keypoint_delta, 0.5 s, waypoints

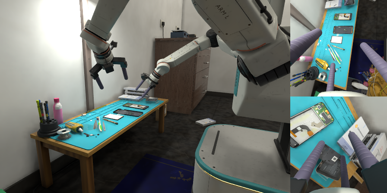R -21 295 1286, -59 79 13, -78 -61 17, 75. L -149 116 822, 6 68 73, 99 3 -11, 116. Camera 652, 0 24 97, 100 -1 0

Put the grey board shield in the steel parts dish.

R546513542490495504501496504 L500500500500500500500500500
